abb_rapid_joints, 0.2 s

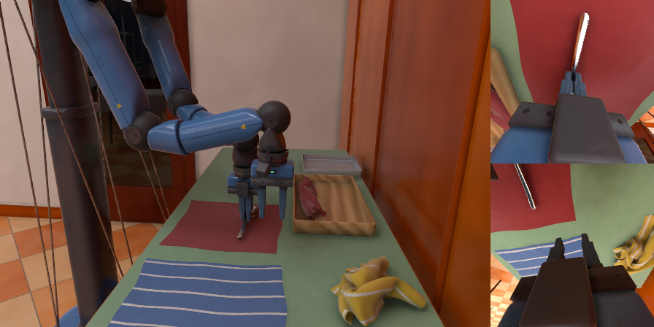R joints 7 16 88 0 -104 -98, 530 -272 114, 0 0 -100, 100 1 0, 36. L joints -42 24 61 0 -85 -52, 449 -117 30, 0 1 -100, -100 8 0, 6. Torso joints 728. Base. Camera 568 -1043 468, -12 95 -29, 99 13 -1
T_ROB_R: MoveAbsJ [7.0,16.1,88.3,-0.1,-104.4,-97.6], vmax, fine, tool0;
T_ROB_R: g_MoveTo 35.8;
T_ROB_L: MoveAbsJ [-42.3,24.4,60.7,-0.4,-85.1,-52.3], vmax, fine, tool0;
T_ROB_L: g_MoveTo 6.2;
Set_torso [728.5];
Set_base [0.0,0.0,0.0];

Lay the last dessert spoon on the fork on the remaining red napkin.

T_ROB_L: MoveAbsJ [-42.3,24.4,60.7,-0.2,-85.1,-52.3], vmax, fine, tool0;
T_ROB_L: g_MoveTo 28.2;
Set_base [0.0,-0.1,0.0];
